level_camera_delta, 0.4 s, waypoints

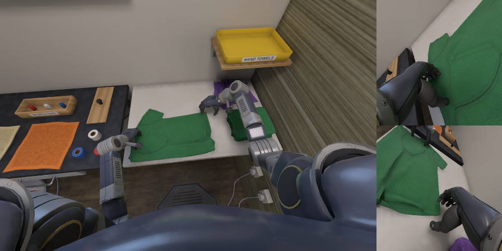R 123 668 472, 0 100 0, -97 0 25, 58, tips 15 11 124, 21 83 125, 4 83 126, -13 83 121, -27 85 109. L -292 719 308, -1 100 0, -7 0 -100, 68, tips 15 -5 125, 21 -88 126, 4 -88 125, -13 -89 122, -28 -90 109. Base. Head -6 60. Camera 1536, 0 87 50, 100 0 0

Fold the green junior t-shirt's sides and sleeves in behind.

R499500501500508500477t500509500i500491500m500491500r500488500l500489500 L500482501500500500500t500500500i500500500m500500501r500500500l500500500 B500500500
